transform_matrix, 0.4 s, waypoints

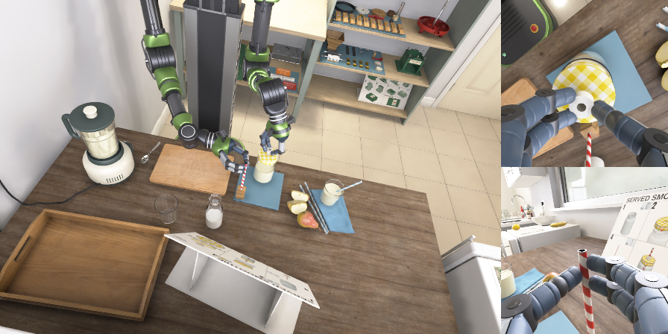R 554 266 185, 63 77 0, 77 -63 0, 4, tips 0 -10 145, 12 10 147, -12 10 146. L 446 348 178, -4 -6 -100, 65 76 -7, 13, tips 0 15 145, 12 -17 146, -12 -13 146. Base. Camera 1220 289 1010, -63 0 -78, -15 98 12
right matrix: -0.002 0.774 0.633 0.554 -0.001 -0.633 0.774 0.266 1.000 0.001 0.002 0.185; gripper: 0.004; thumb: 0.000 -0.010 0.145; index: 0.012 0.010 0.147; middle: -0.012 0.010 0.146
left matrix: -0.763 0.646 -0.040 0.446 0.647 0.760 -0.059 0.348 -0.007 -0.071 -0.997 0.178; gripper: 0.013; thumb: 0.000 0.015 0.145; index: 0.012 -0.017 0.146; middle: -0.012 -0.013 0.146
base: 0.000 0.000 0.000

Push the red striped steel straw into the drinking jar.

right gripper: 0.000; thumb: 0.000 0.002 0.140; index: 0.012 0.000 0.143; middle: -0.012 0.002 0.143
left matrix: -0.760 0.649 0.013 0.446 0.645 0.757 -0.104 0.349 -0.078 -0.070 -0.995 0.177; gripper: 0.000; thumb: 0.000 0.005 0.141; index: 0.012 -0.007 0.143; middle: -0.012 -0.004 0.142
